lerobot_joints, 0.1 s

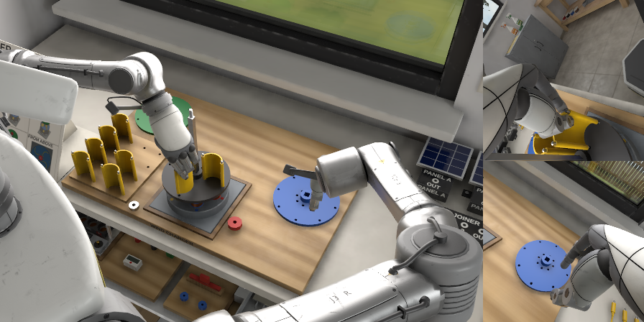R joints 79 28 -90 72 -106 33 -142, 655 89 140, -10 14 -98, 82 57 0, 23, tips 14 23 134, 17 78 136, 7 47 80, -11 44 71. L joints 12 73 -23 130 97 -60 -64, 450 290 174, 22 -9 -97, 19 98 -5, 0, tips 17 -42 134, 18 -56 135, 7 -48 68, -11 -47 60. Torso joints 826. Camera 39 -471 1086, 42 56 -72, 80 -60 0
{"right_j1.pos": 78.9, "right_j2.pos": 27.9, "right_j3.pos": -90.2, "right_j4.pos": 72.2, "right_j5.pos": -105.6, "right_j6.pos": 32.6, "right_j7.pos": -141.7, "right_grip.pos": 22, "right_thumb_x.pos": 14.1, "right_thumb_y.pos": 23.3, "right_thumb_z.pos": 133.9, "right_index_x.pos": 16.5, "right_index_y.pos": 77.8, "right_index_z.pos": 135.6, "right_middle_x.pos": 6.7, "right_middle_y.pos": 46.6, "right_middle_z.pos": 79.8, "right_ring_x.pos": -10.7, "right_ring_y.pos": 43.5, "right_ring_z.pos": 71.2, "left_j1.pos": 12.1, "left_j2.pos": 72.6, "left_j3.pos": -22.8, "left_j4.pos": 129.8, "left_j5.pos": 97.5, "left_j6.pos": -60.2, "left_j7.pos": -63.8, "left_grip.pos": 0, "left_thumb_x.pos": 17.1, "left_thumb_y.pos": -42.0, "left_thumb_z.pos": 133.9, "left_index_x.pos": 17.9, "left_index_y.pos": -56.0, "left_index_z.pos": 135.4, "left_middle_x.pos": 7.1, "left_middle_y.pos": -48.3, "left_middle_z.pos": 67.9, "left_ring_x.pos": -10.8, "left_ring_y.pos": -46.7, "left_ring_z.pos": 60.3, "t1.pos": 825.7}

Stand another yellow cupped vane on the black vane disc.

{"right_j1.pos": 78.9, "right_j2.pos": 28.0, "right_j3.pos": -90.2, "right_j4.pos": 72.2, "right_j5.pos": -105.6, "right_j6.pos": 32.6, "right_j7.pos": -141.7, "right_grip.pos": 22, "right_thumb_x.pos": 13.8, "right_thumb_y.pos": 23.5, "right_thumb_z.pos": 133.8, "right_index_x.pos": 16.5, "right_index_y.pos": 77.4, "right_index_z.pos": 135.6, "right_middle_x.pos": 7.2, "right_middle_y.pos": 46.8, "right_middle_z.pos": 79.5, "right_ring_x.pos": -10.7, "right_ring_y.pos": 43.5, "right_ring_z.pos": 71.3, "left_j1.pos": 12.1, "left_j2.pos": 72.4, "left_j3.pos": -23.1, "left_j4.pos": 129.6, "left_j5.pos": 97.3, "left_j6.pos": -60.3, "left_j7.pos": -64.0, "left_grip.pos": 0, "left_thumb_x.pos": 16.1, "left_thumb_y.pos": -54.0, "left_thumb_z.pos": 129.9, "left_index_x.pos": 19.8, "left_index_y.pos": -44.0, "left_index_z.pos": 130.8, "left_middle_x.pos": 7.1, "left_middle_y.pos": -48.3, "left_middle_z.pos": 67.7, "left_ring_x.pos": -10.8, "left_ring_y.pos": -46.8, "left_ring_z.pos": 60.3, "t1.pos": 825.7}
